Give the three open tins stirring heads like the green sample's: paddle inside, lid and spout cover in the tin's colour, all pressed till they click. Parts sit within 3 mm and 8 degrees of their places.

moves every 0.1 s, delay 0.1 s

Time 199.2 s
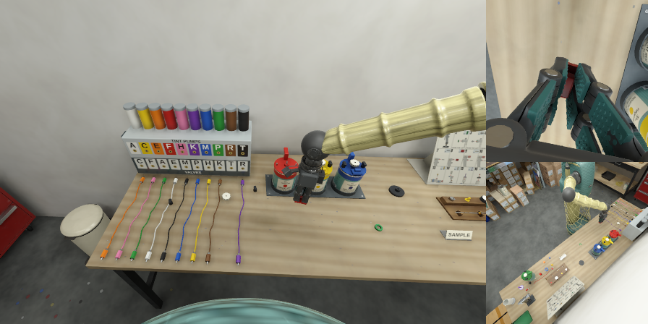C543 R551655373500600499525501597011e639532322

R496500547501493500500e484507518
R495502551501493500500e481510521
R494503554501492500500e479513523
R495505553501493500500e478515523
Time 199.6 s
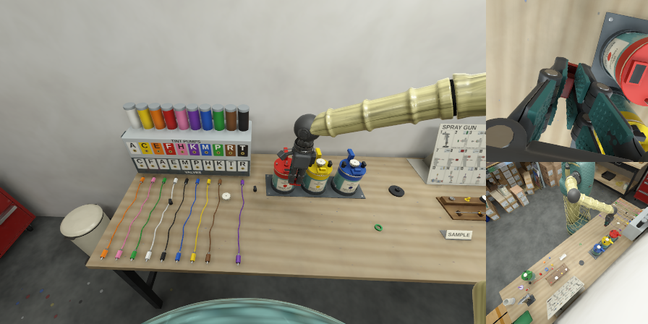C543 R549654394500600499514501599011e631535331

R496508548501494500500e479516521
R497510535501496500500e484514516
R498510521501498500500e490511511
R499507509501499500500
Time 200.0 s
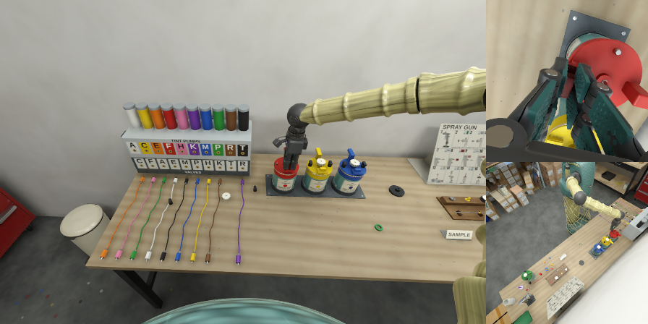C543 R547658414500600499505501600011e622543340

hold
hold
hold
hold
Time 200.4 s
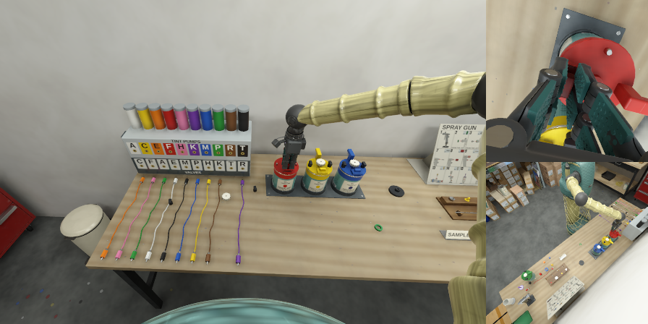C543 R547659416500600500504500600011e621544341

R499502500
R499504499500499499500
R499505499
R499505500
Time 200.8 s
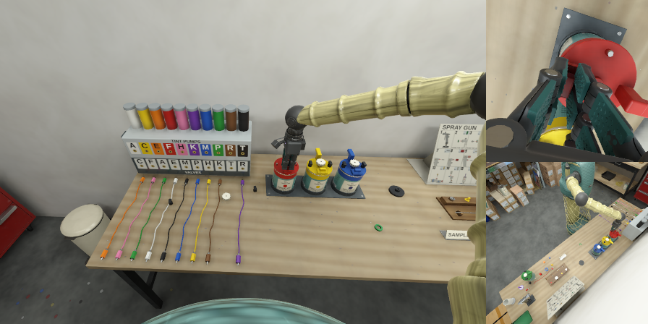C543 R547660416500600500504500600011e621544341

R500505500
R500506500
R500505500
R499506500
